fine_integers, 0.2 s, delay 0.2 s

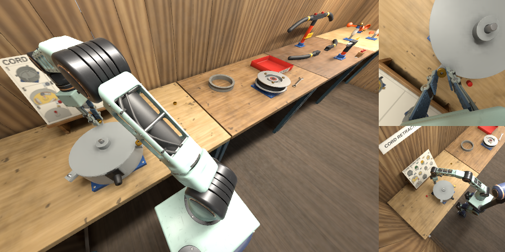R 588 263 1002, 0 0 -100, -86 52 0, 26. Base. Camera -15 95 1462, 54 -34 -77, -52 -85 0
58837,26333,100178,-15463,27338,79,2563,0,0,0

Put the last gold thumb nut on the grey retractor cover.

58828,26319,100185,-15352,27400,80,4587,-5,7,0
